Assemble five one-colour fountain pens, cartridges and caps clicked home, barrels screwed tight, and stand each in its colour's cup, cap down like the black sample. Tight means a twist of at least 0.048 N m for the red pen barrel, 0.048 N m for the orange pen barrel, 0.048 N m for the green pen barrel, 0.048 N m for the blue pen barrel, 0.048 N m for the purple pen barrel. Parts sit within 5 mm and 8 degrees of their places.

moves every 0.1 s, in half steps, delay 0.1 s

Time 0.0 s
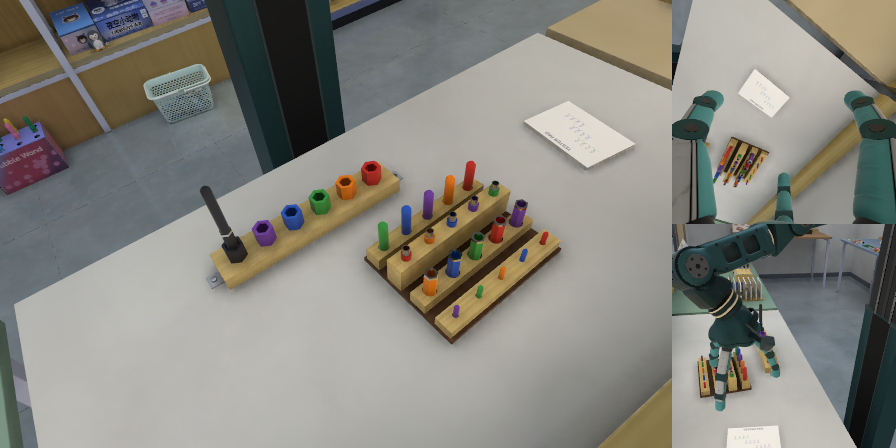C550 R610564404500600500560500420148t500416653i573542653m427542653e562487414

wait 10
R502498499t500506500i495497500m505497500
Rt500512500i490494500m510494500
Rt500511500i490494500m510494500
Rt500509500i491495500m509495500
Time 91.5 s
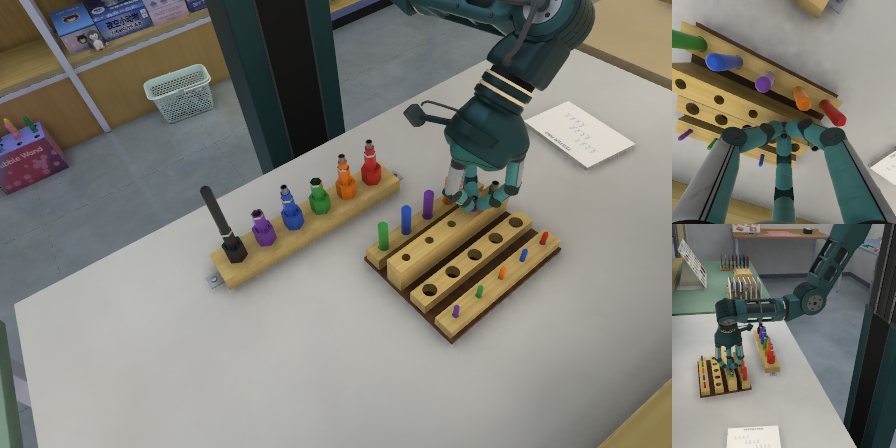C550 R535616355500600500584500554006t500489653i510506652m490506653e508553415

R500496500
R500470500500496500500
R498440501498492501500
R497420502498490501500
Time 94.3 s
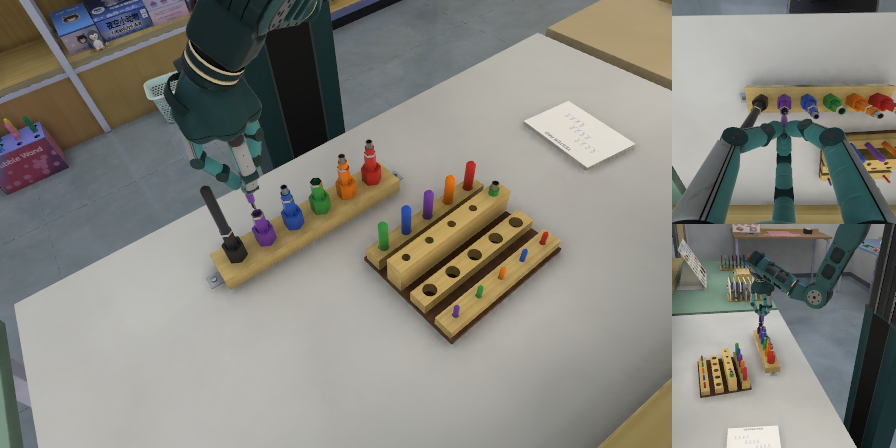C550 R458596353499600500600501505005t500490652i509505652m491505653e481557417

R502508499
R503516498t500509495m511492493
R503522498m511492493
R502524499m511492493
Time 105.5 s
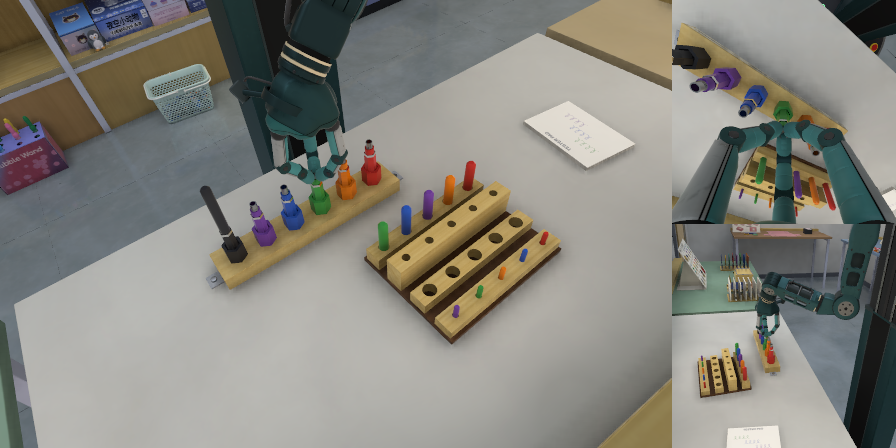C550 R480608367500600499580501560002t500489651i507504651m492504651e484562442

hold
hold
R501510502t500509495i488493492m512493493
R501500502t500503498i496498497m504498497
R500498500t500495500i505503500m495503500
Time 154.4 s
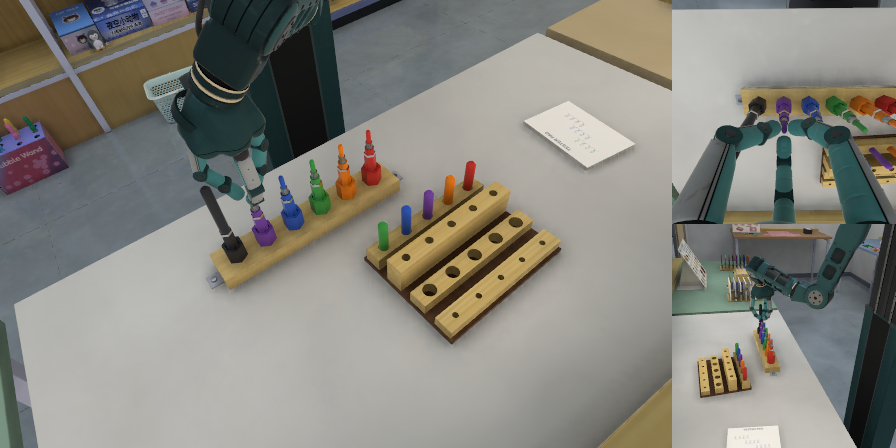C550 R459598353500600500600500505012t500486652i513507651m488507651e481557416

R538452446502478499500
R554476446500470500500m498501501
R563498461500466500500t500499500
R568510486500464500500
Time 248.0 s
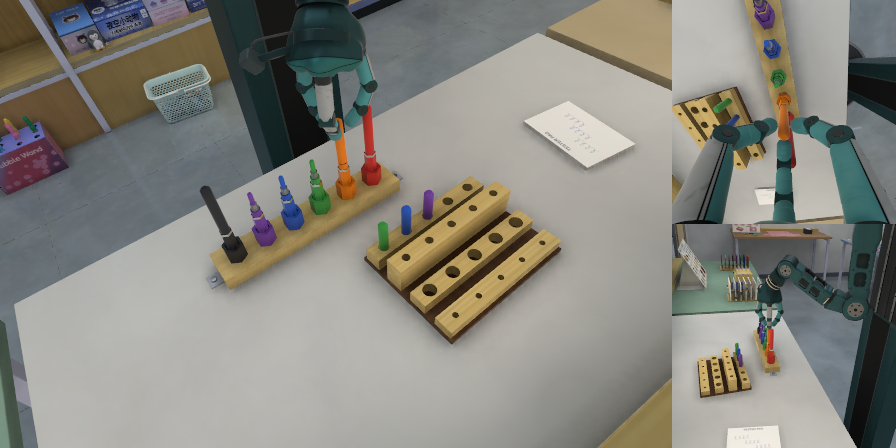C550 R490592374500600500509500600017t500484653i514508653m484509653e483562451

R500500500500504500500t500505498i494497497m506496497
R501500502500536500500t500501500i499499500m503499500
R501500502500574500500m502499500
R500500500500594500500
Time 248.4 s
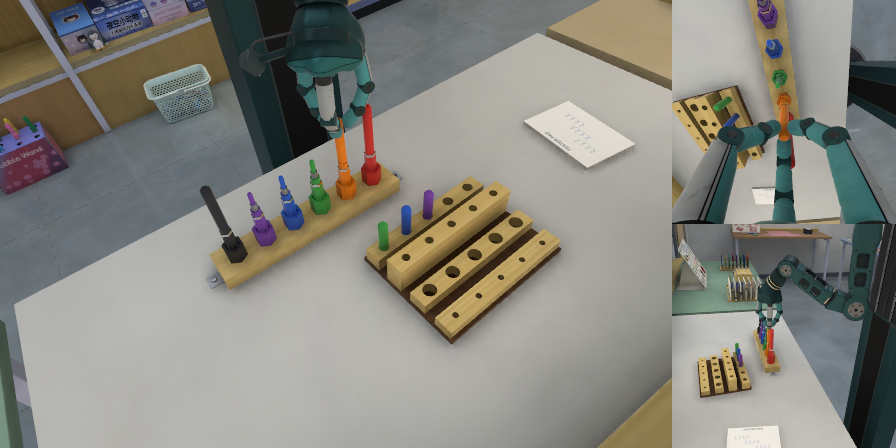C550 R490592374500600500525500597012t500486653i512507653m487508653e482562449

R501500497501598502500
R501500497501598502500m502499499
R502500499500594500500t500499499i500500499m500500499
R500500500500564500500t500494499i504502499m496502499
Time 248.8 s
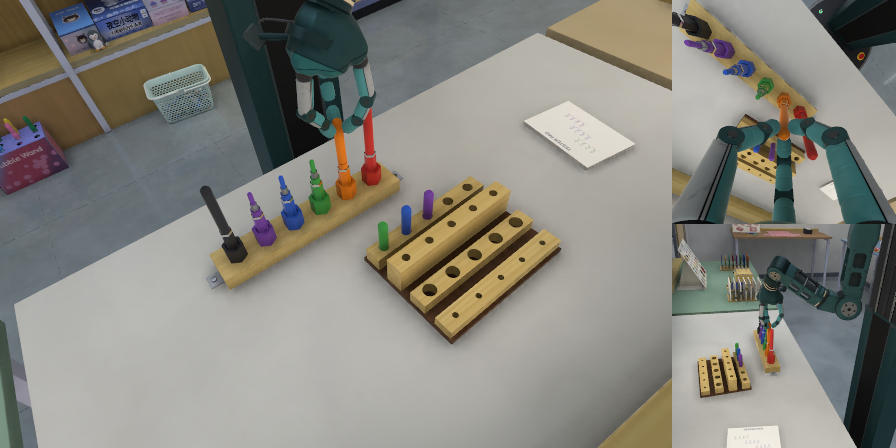C550 R490592374500600499582500557012t500486653i513507653m487507653e485562440

R500500500500528500500t500494499i505503499m495503499
R500500500502508499500t500496500m496502500
Rt500499500i502501500
Rt500501500
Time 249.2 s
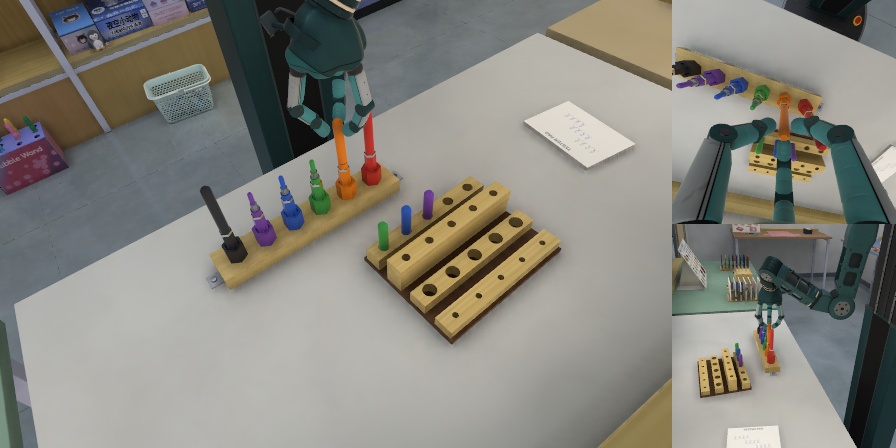C550 R490592374500600500593500538023t500480652i517510652m483510652e486562437

hold
R500500500501496502500
R500500500500464500500
R500500500500426500500
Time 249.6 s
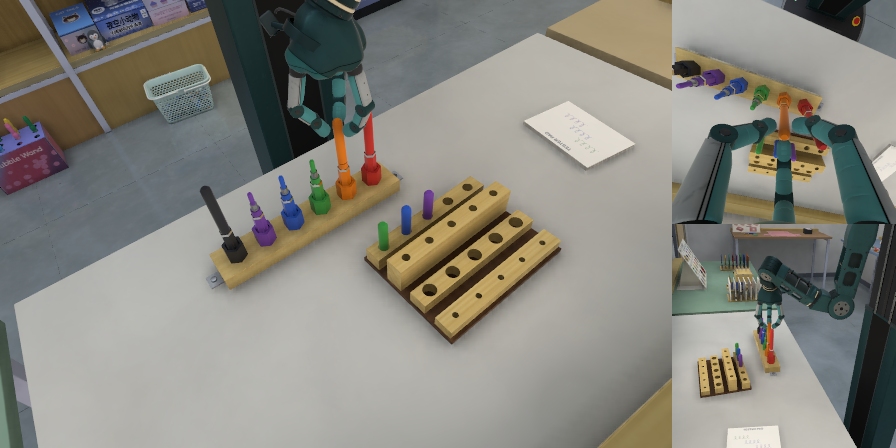C550 R490592374500600500591500541022t500481652i517510652m483510652e486562439

R499498503500406500500
R499498503500402500500
R500500500499402498500
R502500499497406499500t500501500i499499500m501499500
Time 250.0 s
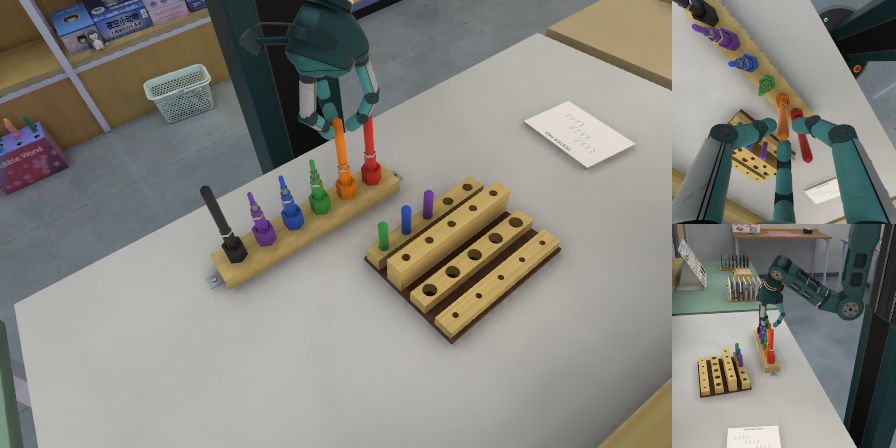C550 R490592374500600501545499589022t500481652i517510652m483510652e483562448

R499500498497436499500t500504500i496498500m504498500
R499500498497472499500
R500500500500492500500t500504500i496498500m504498500
R501500502500502500500t500501500i498499499m502499499
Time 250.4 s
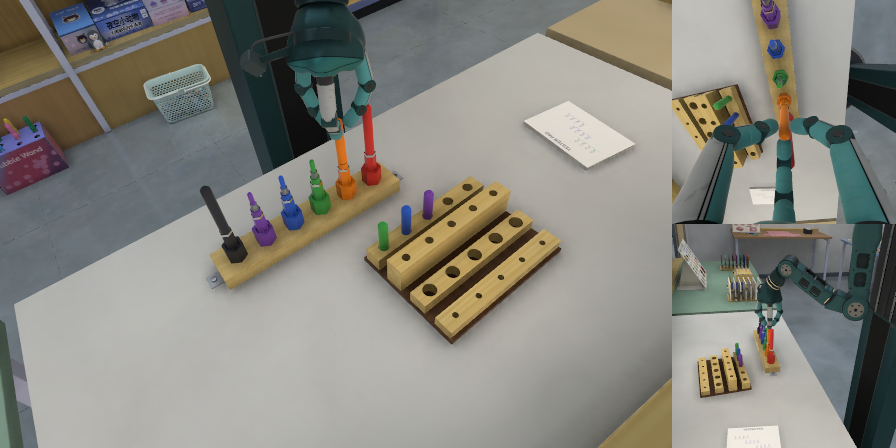C550 R490592374500600500508500600015t500485652i514508652m486508652e483562451

R500500500500536500500t500506497i492496496m508496496
R498500501500574500500t500511495i486492492m514492492
R500500500500594500500t500514493i483490489m518490489
R502500499500598500500
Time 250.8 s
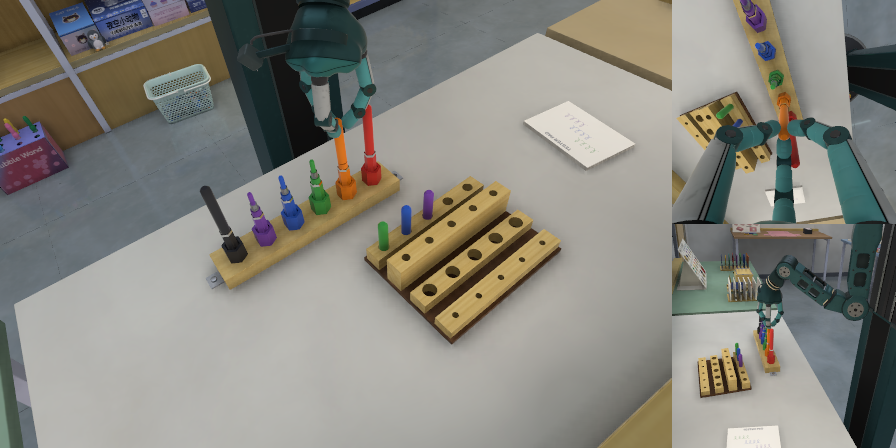C550 R490592374500600500541500591009t500487651i511507651m489506651e483562447

R502500499500598500500i484491490m516491490
R502498499500594500500t500510495i487493493m513493493
R499498498501564502500t500504498i495497497m505497497
R499500498501530502500t500499500i501500500m499500500
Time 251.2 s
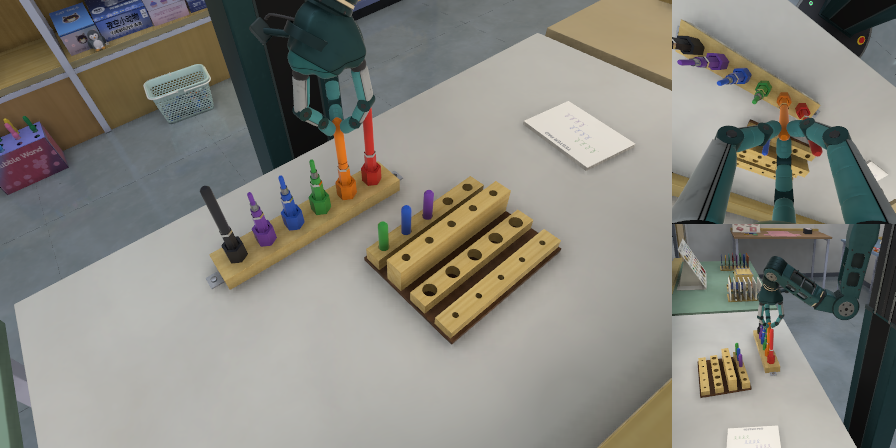C550 R490592374500600499590500544009t500487651i511506651m489506651e486562438

R500500500t500499500
R501500502500496500500t500498500i501501500m499501500
R500500500502464499500t500498500i502501500m499501500
R500500500502426499500
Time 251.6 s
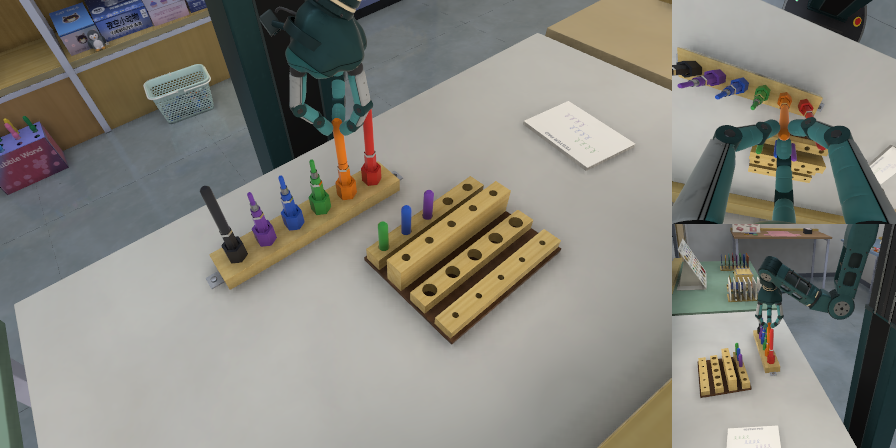C550 R490592374500600500591500542014t500485652i513508651m487507652e486562439

R500500500500406500500
R499500503499402498500t500498500m498501500
R499500503499402498500i502501501m497501501
R500500500497406499500t500501501i500500501m500500501
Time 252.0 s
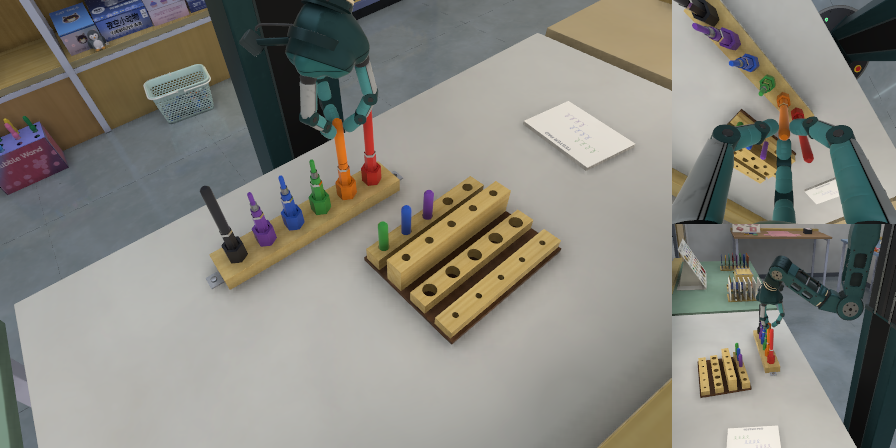C550 R490592374500600501545499589017t500483652i514508651m486508652e483562448

R501500497497436499500t500503501i498499501m503498501
R499498498498472501500t500504500i497498500
R500500500500492500500t500503499i496498498m504497498
R500500500500502500500t500501500i499499500m501499500
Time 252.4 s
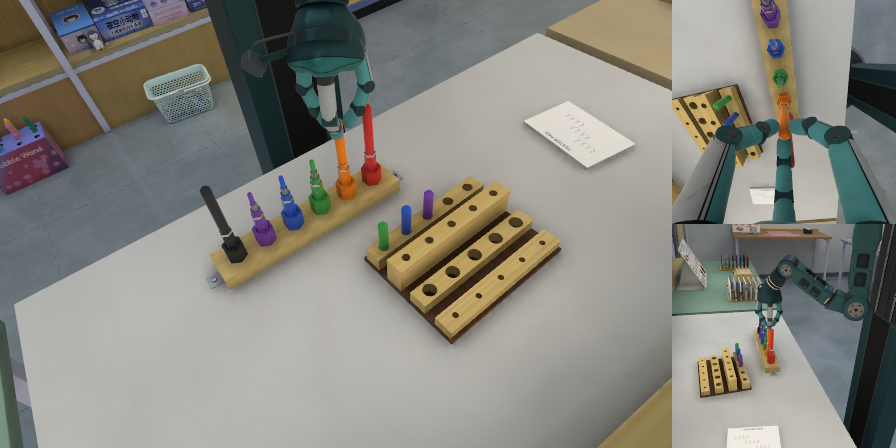C550 R490592374500600500508500600013t500485652i513508652m487507653e483562451

R498500501500536500500t500503499i496498499m505497498
R499500503500574500500t500508497i491495496m510494495
R500500500500594500500t500512494i485491491m515491491
R501500497500598500500t500509495i488493493m512493493
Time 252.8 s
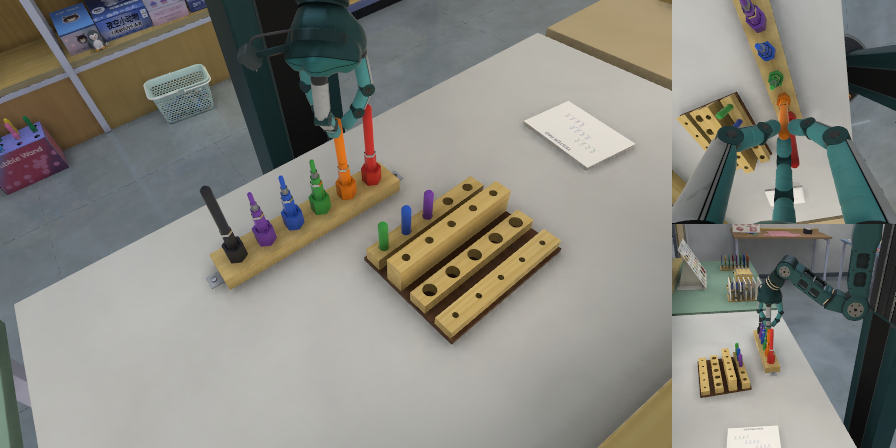C550 R489592374500600500541500591010t500487652i512507652m489506652e483562447

R501500497500598500500t500506497i491495495m509495495
R502500499500594500500t500504498i494496497m507496497
R502498499500566500500t500502499i498499499m503498499
R502498499501530502500t500500499i501500500m499500500
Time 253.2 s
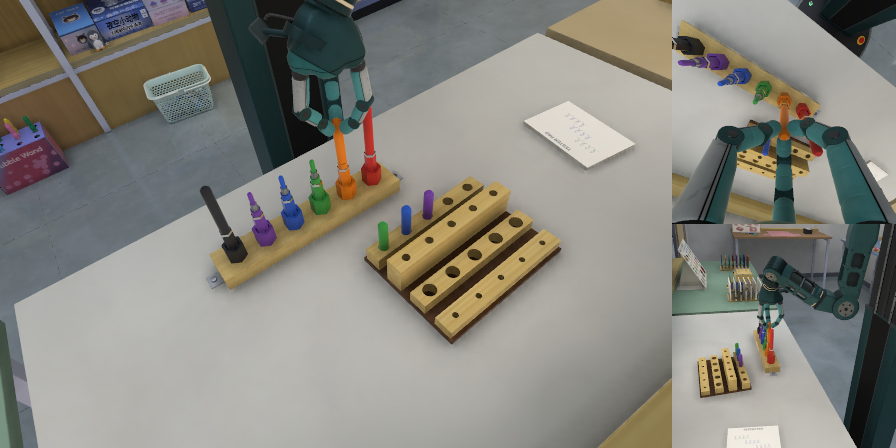C550 R490592374500600499590500544010t500487652i512507652m489506652e486562438

R500500500t500499500
R498500501500496500500t500499500i501501500m499501500
R498500501502464499500t500498500i502501500m498501500
R500500500502426499500t500497500i503502500m497502500
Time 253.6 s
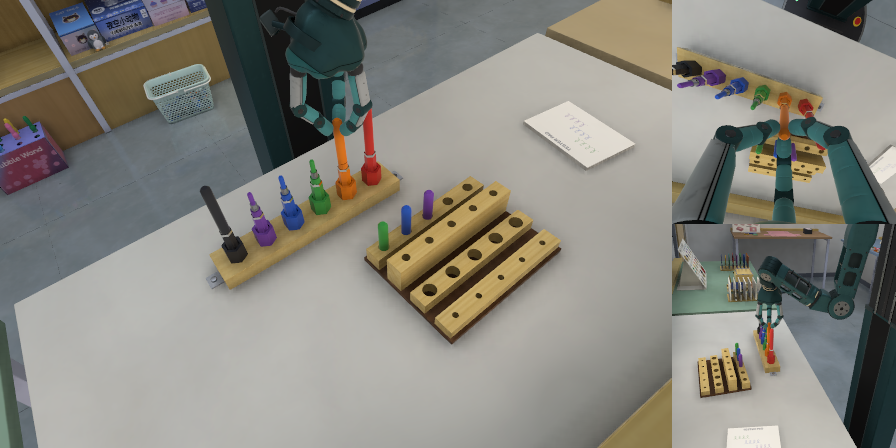C550 R490592374500600500591500541014t500485652i514508652m487507653e486562439

R500500500500406500500
R501500502497402499500t500498500m497502500
R501500502497402499500t500498500
R500500500499406498500t500501500i499499500m502499500
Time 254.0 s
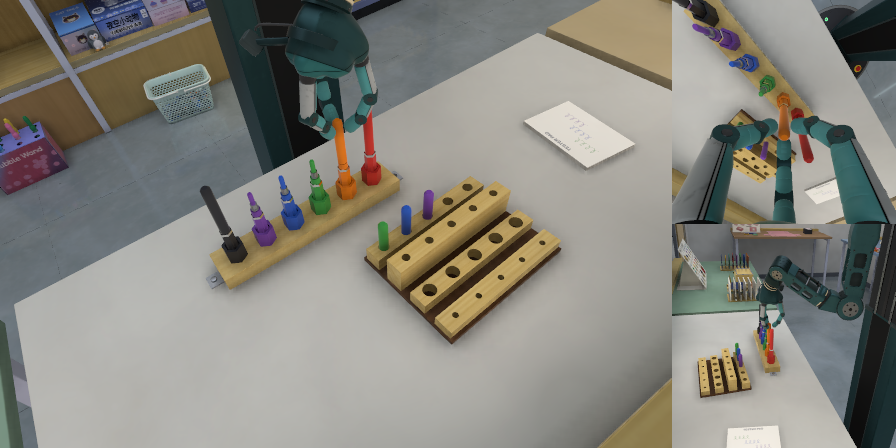C550 R490592374500600500545500589020t500482652i516509652m484509653e483562448

R499500498500436500500t500504501i496498500m504497500
R499500498498472501500
R500500500499492498500t500501500i498499500m502499499
R501500502499498498500t500506497i492496496m509495496
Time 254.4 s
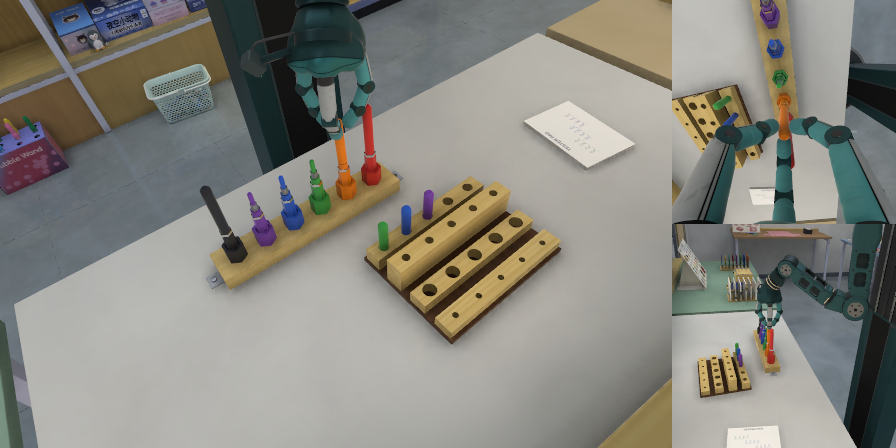C550 R490592374500600500508500600013t500485653i513508652m487507653e483562451

Rt500508496i489494495m511493494
Rt500510495i487492493m514492493
Rt500511495i486492492m514492492
R499500498500512500500t500510496i488493493m513493493
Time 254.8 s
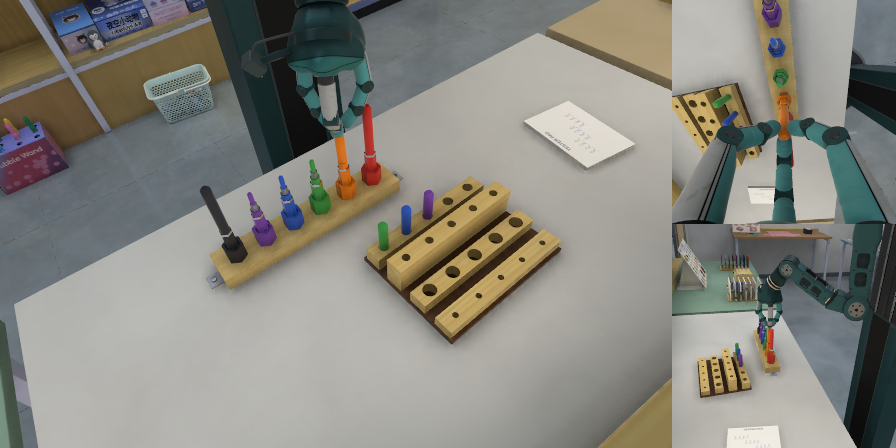C550 R490592374500600500507500600009t500487652i511507652m490506652e483562451

R500500500500548500500t500509496m512493493
R500500500500582500500t500508496i490494494m511494494
R500500500500596500500t500506497i491495495m509495495
R500500500501598502500i492495496m508495496
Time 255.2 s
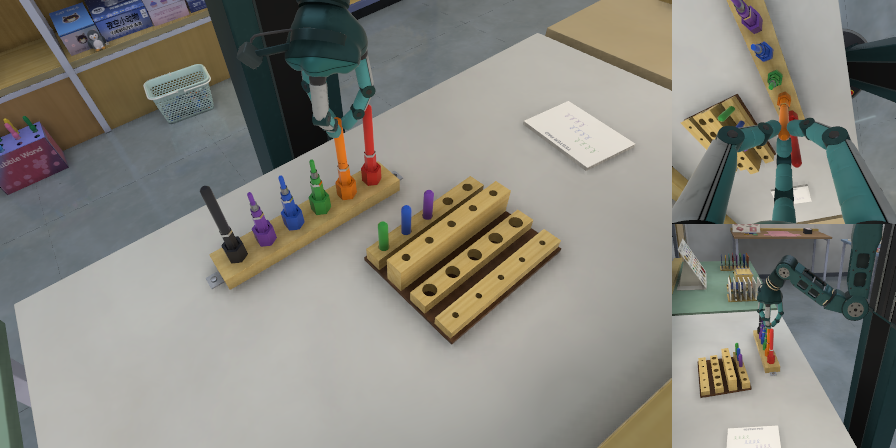C550 R490592374500600499547500588009t500487652i511507652m490506652e483562447

R502500499501598502500t500505497i493496496
R501498497500586500500t500504498i495497497m505497497
R499498498500554500500t500501499i499499499m501499499
R500500500502522499500t500499500i501500500m499500500
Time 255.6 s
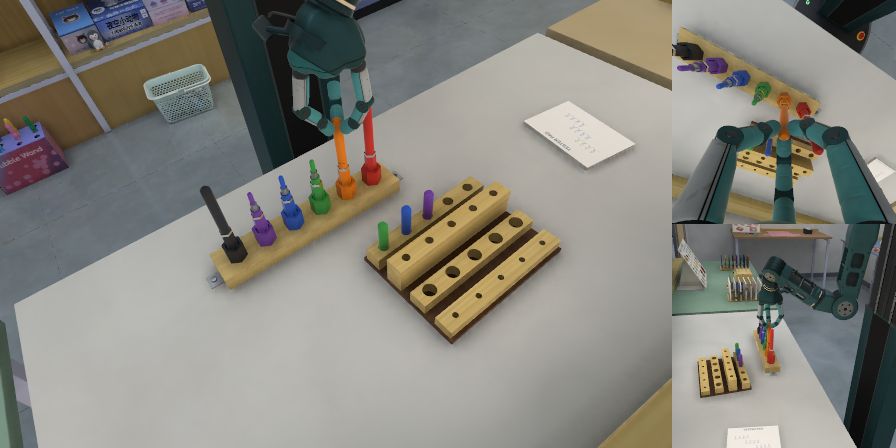C550 R490592374500600499591500542010t500486652i512507652m489506652e486562438

Rt500499500
R500500500500488500500t500498500i501501500m499501500
R500500500501452502500t500498500i502501500m498501500
R500500500500418500500t500497500i503502500m497502500
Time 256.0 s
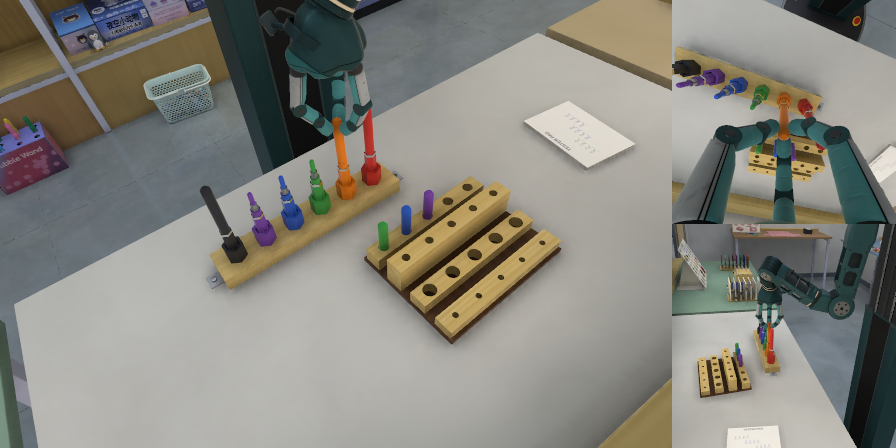C550 R490592374500600500590500544014t500484652i513508652m488507652e485562439

R498500501500404500500i502501500m497502500
R499500503500402500500t500498500i502501500
R500500500499402498500m498501500
R500498500497414499500t500503500i497498500m503498500
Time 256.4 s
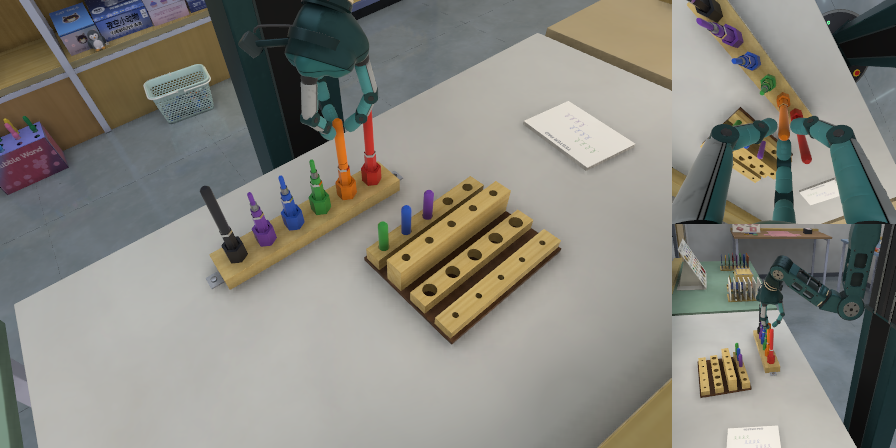C550 R490592374500600501540499592020t500481652i516509652m485509652e483562448

R499498498497446499500t500504500
R500500500499478498500t500504500m504498500
Ri497499499m503498499
R500500500500512500500t500506497i491495495m509495495
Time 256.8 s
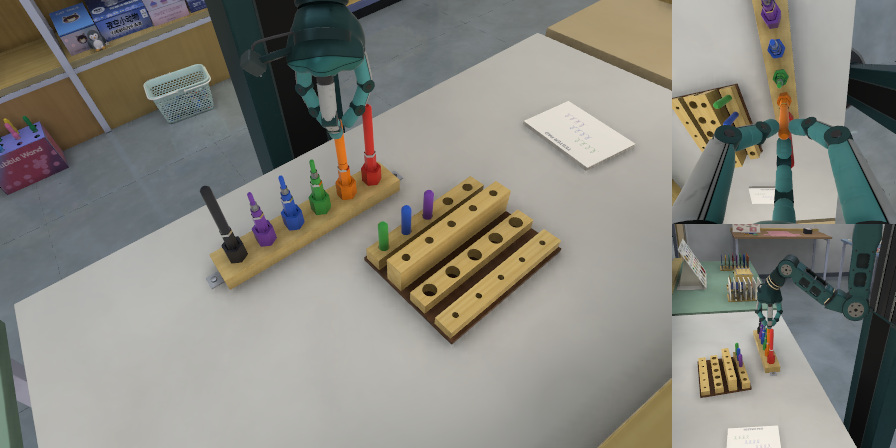C550 R490592374500600500507500600013t500485652i513508652m487507652e483562451

R500500500500548500500t500512494i485491491m515491491
R500500500500582500500t500514493i483490490m517490489
R500500500500596500500
R501500497501598502500
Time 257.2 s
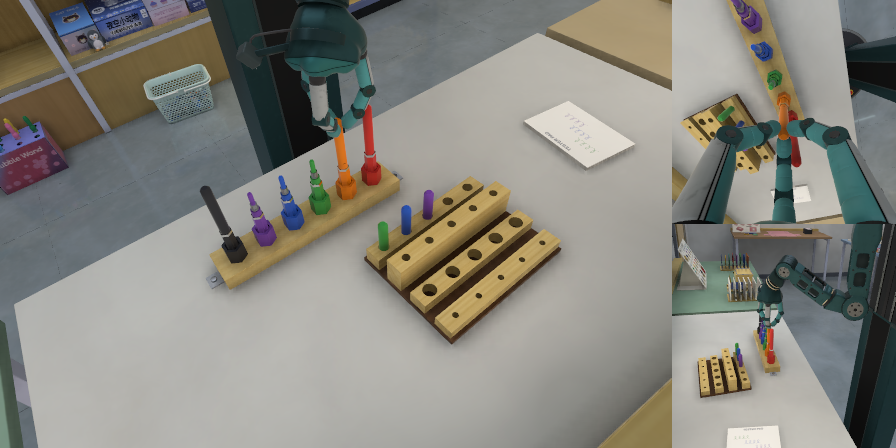C550 R490592374501600500547500589009t500487651i511506651m489506651e483562447

R501500497501598502500
R502500499501586502500t500508496i490494494m511494494
R500500500500552500500t500502499i497499499m503498499
R500500500500522500500t500499500i501500500m499500500
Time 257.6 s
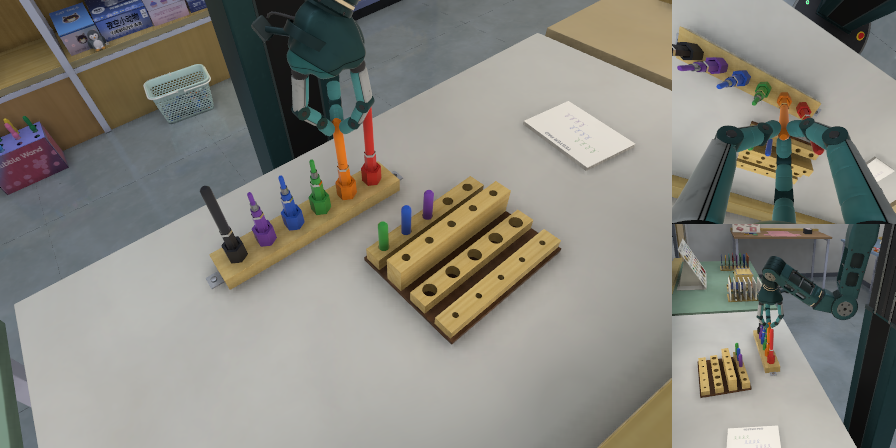C550 R490592374500600500591500542009t500487651i511506651m489506651e486562438

Rt500499500i501501500m499501500
R500500500500488500500t500498500i501501500m498501500
R500500500502452499500t500498500i502501500
R500500500502418499500m499501499
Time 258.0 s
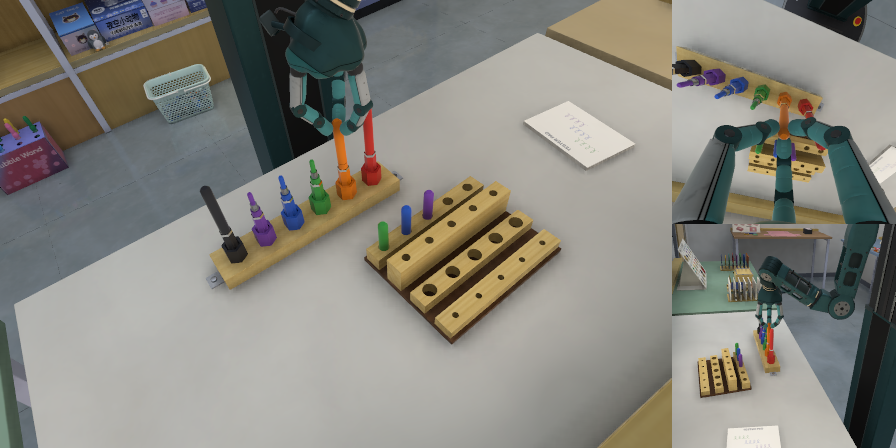C550 R490592374500600500589500545014t500484652i513508652m487507652e485562439

R498500501500404500500t500499500m498501500
R499500503498402501500t500498500i502501500m498501500
R501498502497402499500i502501501m498501501
R500498500497414499500t500503501i498499501m502499501
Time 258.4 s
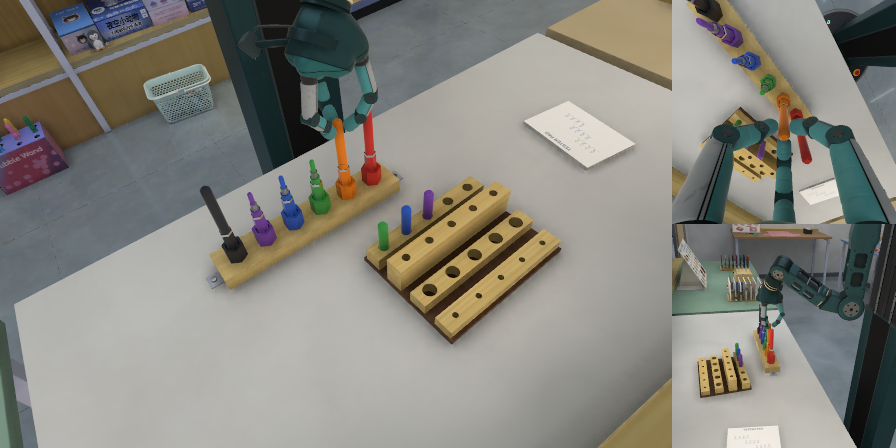C550 R490592374500600501540500592018t500482652i515509652m485508652e483562449

R499500498497448499500
R499500498500478500500t500504500i496498500m503498500
Rt500504499i495497498m505497498
R500500500500512500500t500507497i490494495m510494495
